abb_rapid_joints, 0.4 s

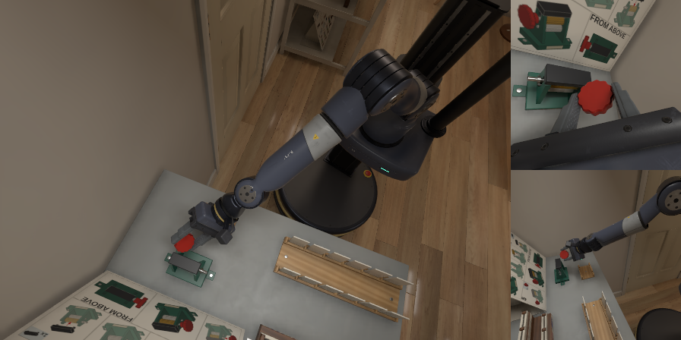R joints 21 59 65 -100 3 -140, 752 -280 144, 76 -35 -55, 25 -62 74, 49. Torso joints 509. Camera 782 -117 859, -38 -17 -91, -57 82 9
MoveAbsJ [21.2,58.8,64.9,-100.4,2.8,-140.4], vmax, fine, tool0;
g_MoveTo 49.3;
Set_torso [509.4];

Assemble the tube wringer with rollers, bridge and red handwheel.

MoveAbsJ [16.3,57.3,68.2,-104.5,6.6,-149.6], vmax, fine, tool0;
g_MoveTo 39.0;
